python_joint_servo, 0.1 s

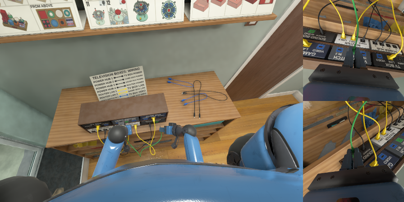R joints 8 -27 115 37 -70 -8, 352 -128 67, 40 51 -76, 1 83 56, 10. L joints -30 -19 132 -12 -90 27, 366 103 157, 43 -1 -90, 1 100 0, 10. Torso joints 742. Base. Camera 97 -11 873, 52 -9 -85, -17 -99 0
right.servo_j([0.146, -0.469, 2.003, 0.644, -1.216, -0.144])
right.gripper.move(0.010)
left.servo_j([-0.529, -0.340, 2.305, -0.213, -1.575, 0.474])
left.gripper.move(0.010)
torso.move(0.742)
base.move(0.000, 0.000, 0.000)

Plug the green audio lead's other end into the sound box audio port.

right.servo_j([0.083, -0.398, 1.886, 0.650, -1.141, -0.114])
right.gripper.move(0.000)
left.servo_j([-0.494, -0.319, 2.216, -0.198, -1.509, 0.454])
left.gripper.move(0.000)
